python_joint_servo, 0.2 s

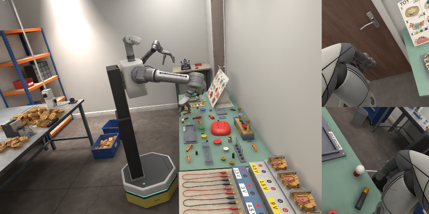R joints 68 52 -96 102 -74 82 49, 388 -202 52, 1 0 -100, -99 -16 -1, 52, tips 11 4 134, 16 98 136, 7 47 80, -11 43 71. L joints 14 74 18 133 74 -97 40, 499 452 378, 0 0 -100, -100 0 0, 104, tips 9 10 133, 25 -112 135, 7 -113 135, -11 -113 131. Torso joints 764. Base. Camera -144 -1706 807, 20 90 -38, 95 -27 -15
right.servo_j([1.191, 0.907, -1.672, 1.773, -1.300, 1.432, 0.849])
right.gripper.move(0.052)
right.move_thumb(0.011, 0.004, 0.134)
right.move_index(0.016, 0.098, 0.136)
right.move_middle(0.007, 0.047, 0.080)
right.move_ring(-0.011, 0.043, 0.071)
left.servo_j([0.252, 1.289, 0.318, 2.316, 1.283, -1.692, 0.693])
left.gripper.move(0.104)
left.move_thumb(0.009, 0.010, 0.133)
left.move_index(0.025, -0.112, 0.135)
left.move_middle(0.007, -0.113, 0.135)
left.move_ring(-0.011, -0.113, 0.131)
torso.move(0.764)
base.move(0.000, 0.000, 0.000)

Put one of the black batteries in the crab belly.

right.servo_j([1.182, 0.929, -1.676, 1.779, -1.286, 1.415, 0.857])
right.gripper.move(0.053)
right.move_index(0.016, 0.098, 0.135)
right.move_middle(0.007, 0.047, 0.079)
left.servo_j([0.255, 1.291, 0.315, 2.314, 1.283, -1.692, 0.694])
